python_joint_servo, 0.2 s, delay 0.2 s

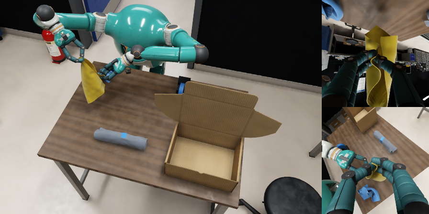R joints 138 69 -60 78 -59 87 -88, 559 -103 360, 24 61 -76, 81 -56 -19, 0, tips 0 -5 143, 12 -1 143, -12 4 144. L joints 132 69 -78 121 -94 38 121, 504 -49 202, 38 -74 -56, 89 46 0, 0, tips 0 3 146, 12 -5 147, -12 -5 147. Torso joints 350. Base. Camera 1321 470 1184, -58 -15 -80, -25 97 1
right.servo_j([2.402, 1.196, -1.040, 1.360, -1.032, 1.514, -1.537])
right.gripper.move(0.000)
right.move_thumb(0.000, -0.005, 0.143)
right.move_index(0.012, -0.001, 0.143)
right.move_middle(-0.012, 0.004, 0.144)
left.servo_j([2.304, 1.207, -1.368, 2.108, -1.633, 0.658, 2.111])
left.gripper.move(0.000)
left.move_thumb(0.000, 0.003, 0.146)
left.move_index(0.012, -0.005, 0.147)
left.move_middle(-0.012, -0.005, 0.147)
torso.move(0.350)
base.move(0.000, 0.000, 0.000)

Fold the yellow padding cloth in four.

right.servo_j([2.428, 1.251, -1.075, 1.438, -1.061, 1.522, -1.287])
right.move_thumb(0.000, 0.014, 0.131)
right.move_index(0.012, -0.012, 0.137)
right.move_middle(-0.012, -0.011, 0.137)
left.servo_j([2.338, 1.171, -1.358, 2.049, -1.512, 0.737, 2.019])
left.move_thumb(0.000, -0.024, 0.128)
left.move_index(0.012, 0.015, 0.136)
left.move_middle(-0.012, 0.017, 0.135)
